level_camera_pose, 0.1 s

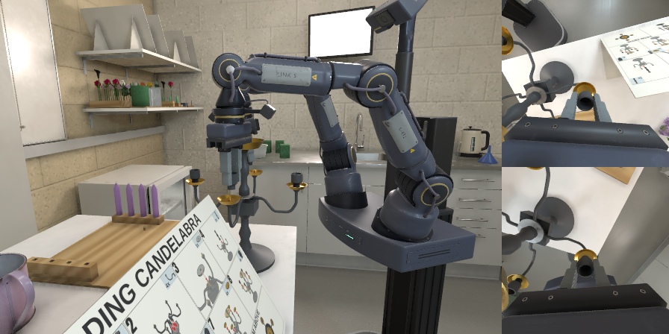R -6 155 910, 16 99 5, -28 0 96, 28. L -45 154 631, 0 100 0, -47 0 -88, 28. Base. Camera 1330, 0 20 98, 100 1 0
R498539478516599505472500596028 L489539408500600500453500412028 B500500500

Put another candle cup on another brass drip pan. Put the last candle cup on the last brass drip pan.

R500539478517598504472500596000 L488539408500600500453500412000
